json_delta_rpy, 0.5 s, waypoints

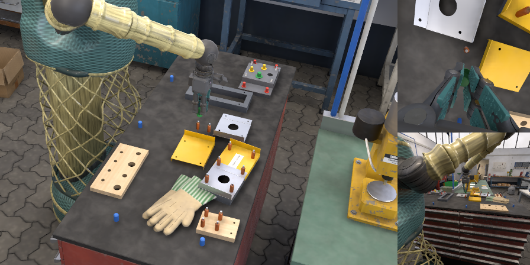R 664 -199 119, -1 -1 -100, 21 -98 1, 12. Base. Camera 1363 -1543 1214, -36 69 -62, 86 51 7

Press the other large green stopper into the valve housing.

{"arm": {"position": {"x": 30.9, "y": 194.7, "z": 0.8}, "rotation": {"roll": 0.1, "pitch": -0.6, "yaw": 0.0}, "grip": 0.00}}
